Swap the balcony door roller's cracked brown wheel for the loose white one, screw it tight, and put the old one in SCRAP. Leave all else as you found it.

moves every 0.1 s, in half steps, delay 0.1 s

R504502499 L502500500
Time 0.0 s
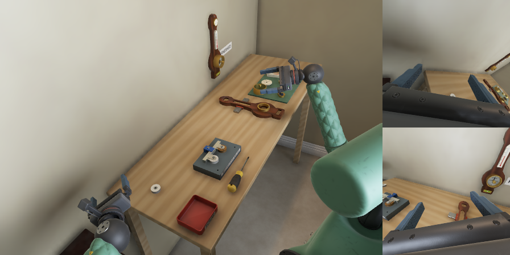C537 R562662534405520524517470594110e655759470 L416669400468521592584461538110e419656224

R504500499 L502498500
R502494500e496490503 L504494497e493498507
R502486500e496484503 L504486497e493490507
R504480499e496478503 L504478499e493482507
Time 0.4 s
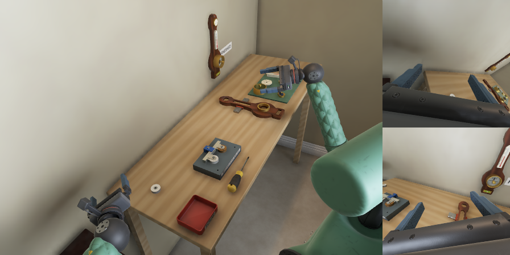C537 R562660534405520524517470594110e656758471 L415668400468521592584461538110e419655223

R504474499e496472503 L502474500e493478509
R502468500e496464503 L502468500e493472507
R502460500e496458503 L502460500e493468507
R504456499e497454505 L504454497e493464507
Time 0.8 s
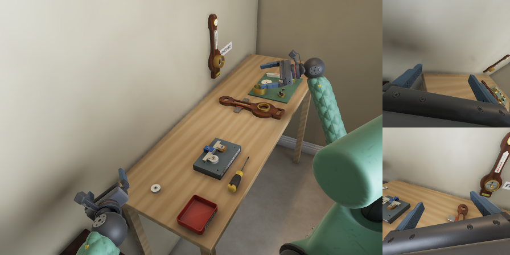C537 R562654534405520524517470594110e655752471 L415661400468521592584461538110e419649224

R504450499e497450509 L504448497e493462507
R504452499e497452507 L504452499e493464509
R504460499e496458503 L502460500e492466510
R502464500e496460501 L502464500e493466509
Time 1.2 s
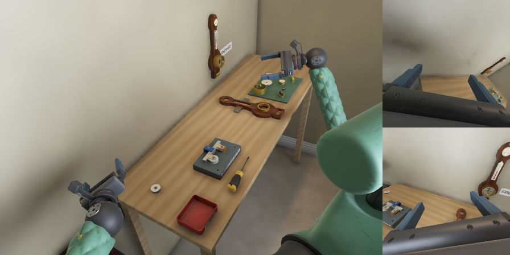C537 R562643534405520524517470594110e656742472 L416650400468521592584461538110e419640223

R502460500e496456503 L502460500e493464509
R504456499e496454503 L504456499e493462509
R504460499e496456503 L504458497e493464507
R504462497e496458501 L504462497e493466507
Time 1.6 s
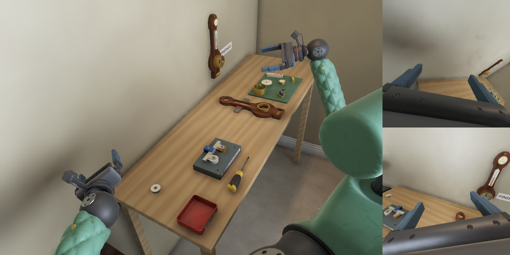C537 R562632534405520524517470594110e655730471 L415640400468521592584461538110e419628223

R502460500e496456503 L504460499e492464510
R502458500e497454505 L504456499e492464510
R504462499e496458503 L502460500e492466510
R504458499e497456505 L502456500e492464510
